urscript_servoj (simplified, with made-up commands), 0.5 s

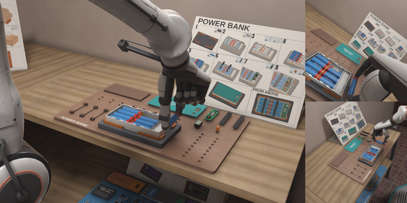R joints 26 -8 129 22 30 -47, 521 -146 88, 0 5 -100, 99 -15 0, 39, tips 21 25 177, 22 106 178, 9 64 89, -15 61 79, -31 59 72. Torso joints 386. Camera -298 -366 527, 86 29 -43, 34 -94 4
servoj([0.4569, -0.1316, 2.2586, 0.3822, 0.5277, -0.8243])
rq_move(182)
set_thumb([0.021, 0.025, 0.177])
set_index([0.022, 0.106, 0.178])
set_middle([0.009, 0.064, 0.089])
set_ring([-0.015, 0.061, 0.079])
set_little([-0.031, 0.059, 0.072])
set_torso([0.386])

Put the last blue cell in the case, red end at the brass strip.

servoj([0.5245, 0.0440, 2.0965, 0.6159, 0.9350, -1.7174])
rq_move(210)
set_thumb([0.022, 0.034, 0.176])
set_index([0.022, 0.098, 0.177])
set_ring([-0.015, 0.062, 0.079])
set_little([-0.030, 0.059, 0.073])
